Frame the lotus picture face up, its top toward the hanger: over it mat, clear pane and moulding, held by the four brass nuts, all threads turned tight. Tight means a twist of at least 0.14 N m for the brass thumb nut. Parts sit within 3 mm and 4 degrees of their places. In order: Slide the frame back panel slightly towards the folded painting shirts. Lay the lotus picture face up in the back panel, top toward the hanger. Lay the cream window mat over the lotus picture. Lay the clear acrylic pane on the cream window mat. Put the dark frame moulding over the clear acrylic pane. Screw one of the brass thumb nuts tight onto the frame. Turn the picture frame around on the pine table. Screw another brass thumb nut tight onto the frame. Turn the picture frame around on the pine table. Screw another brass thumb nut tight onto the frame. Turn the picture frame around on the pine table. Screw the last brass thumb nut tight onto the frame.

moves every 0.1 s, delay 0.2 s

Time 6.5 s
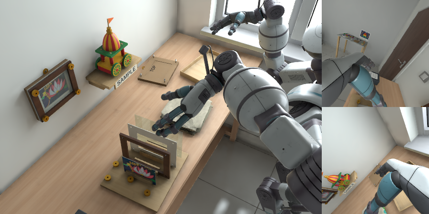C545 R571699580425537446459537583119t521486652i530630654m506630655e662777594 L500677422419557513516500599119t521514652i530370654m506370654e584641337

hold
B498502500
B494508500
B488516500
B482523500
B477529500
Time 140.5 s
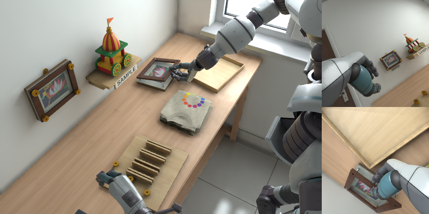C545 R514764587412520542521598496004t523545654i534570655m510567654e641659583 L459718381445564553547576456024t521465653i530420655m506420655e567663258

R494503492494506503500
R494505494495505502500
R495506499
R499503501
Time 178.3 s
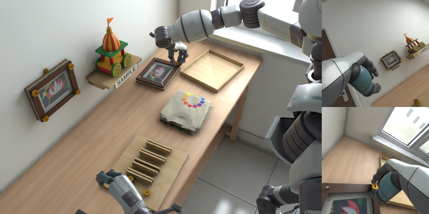C545 R521766608499600501586500551015t521541652i533577655m509575653e601672571 L459718381445565553547576456024t521465653i530420655m506420655e567663258

hold
hold
R500499499500500500500
hold
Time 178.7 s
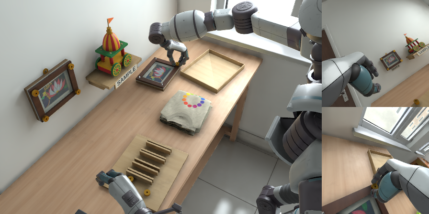C545 R521767608500600500597499523015t521541652i533577655m509575653e594675567 L459718381445564553547576456024t521465653i530420655m506420655e567663258

Rt501511497i499492498m500496499
Rt500503500i500498500m500499500
Rt500499500i500501500m500501500
hold
R500500500500499500500t500499499i500501499m500501499
R500500500500497500500
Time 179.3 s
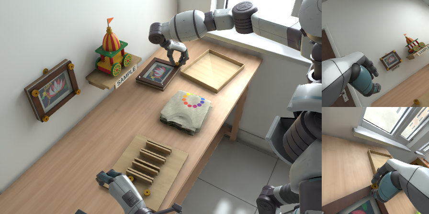C545 R521766607500600500597499523018t521539653i534579655m509576654e594675567 L459718381445564553547577456024t521465653i530420655m506420655e567663258

R500500500500494500500t500497500i500503500m500504500
R500500500500488500500t500492501i499508500m500509501
R500500500500479500500m500509501
R501500500500464500500i500504500m500505501e526485516
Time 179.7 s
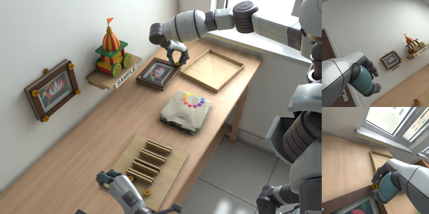C545 R520766608500600501595499530022t521537652i534581655m509579653e595675568 L459718381445564553547576456024t521465653i530420655m506420655e567663258

R501500500500452500500
R502500499499446500500t500499500e544479520
R501499499499445500500t500499500
R501499499499445501500e550482517
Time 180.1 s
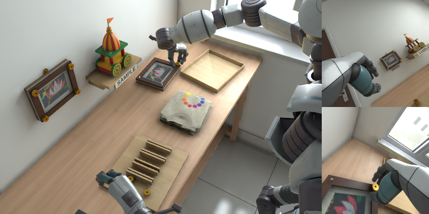C545 R520767608501600501565499576035t521531653i534587655m509586654e605670573 L459718381445564553547577456024t521465653i530420655m506420655e567663258

R501501499499445501500
R501500500499445501500e552487512
R501499500499446501500
R502500500499450502500e542490506
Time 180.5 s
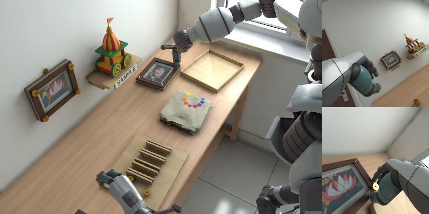C545 R521766607502600501490500599036t521530653i534587655m509586654e624662581 L459718381445564553547577456024t521465653i530420655m506420655e567663258

R501500501498454502500
R500500501498462501500e519490502
R500500501499471501500e507487501
R500500501499477501500
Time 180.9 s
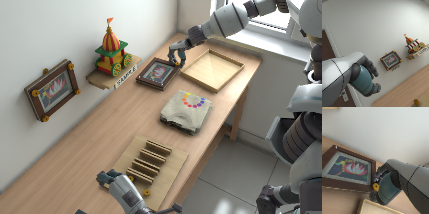C545 R521766607502600501427501569036t521530653i534587655m509586654e640658583 L459718381445564553547577456024t521465653i530420655m506420655e567664258

R500500502499478501500
R501500502499478501500
R501500501499480500500e493492500
R500499501499482500500
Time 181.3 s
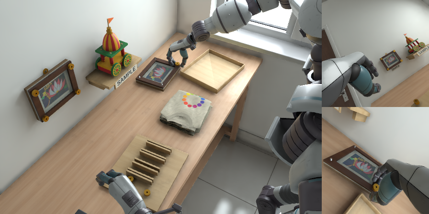C545 R521766607501600501408500539036t521530653i534587655m509586654e642653584 L459718381445564553547577456024t521465653i530420655m506420655e567663258

R498499501499483500500m500501500e503515500
R499501500499482500500
R500501500500482500500e509529499
R500499501500482501500
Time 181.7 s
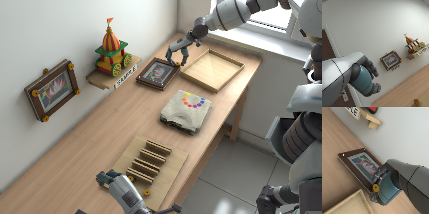C545 R521766607501600500401501513036t521530653i534587655m509586654e642654584 L459718381445564553547576456024t521465653i530420655m506420655e567663258

R500500501500479500500e504532496
R499499500500473500500e496537495
R500501499499469500500e488538493
R499501500499465500500e477537491
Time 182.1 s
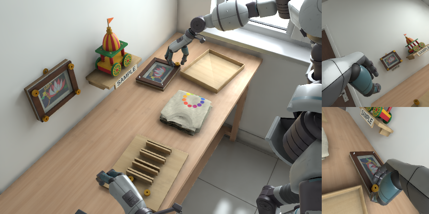C545 R521766608501600501401501484036t521530653i534587655m509587654e644666583 L459718381444564553547577456024t521465653i530420655m506420655e567663258

R499500502500458500500e460533489
R500502501500451499500
R498500501500447499500
R497499501500447499500
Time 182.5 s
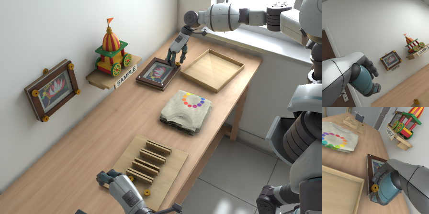C545 R521766608499600501425500434036t521530653i534587655m509587654e635681579 L459718381445564553547576456024t521465653i530420655m506420655e567663258

R498499500501455498500
R498498500501467497500
R500498501502482497500
hold
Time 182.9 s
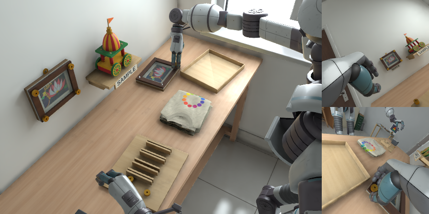C545 R521767608498600499485499401036t521530653i534587655m509587654e607684571 L459719381445565553547576456024t521465653i530420655m506420655e567663258

R501499502501499498500
hold
R499500500
Rt500502500i500498500m500498500
